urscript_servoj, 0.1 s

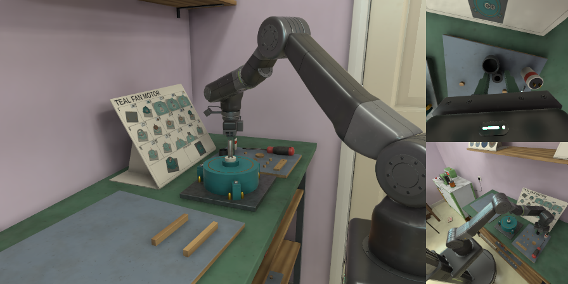R joints 34 63 46 0 70 -48, 592 -439 30, 0 0 -100, 25 -97 0, 33. Torso joints 454. Base. Camera 187 648 403, 39 -88 -28, -92 -40 -3
servoj([0.5943, 1.1051, 0.8066, 0.0004, 1.2281, -0.8424])
rq_move(178)
set_torso([0.454])
set_base([0.000, 0.000, 0.0000])

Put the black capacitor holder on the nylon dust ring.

servoj([0.5925, 1.1018, 0.8125, -0.0052, 1.2224, -0.8387])
rq_move(254)
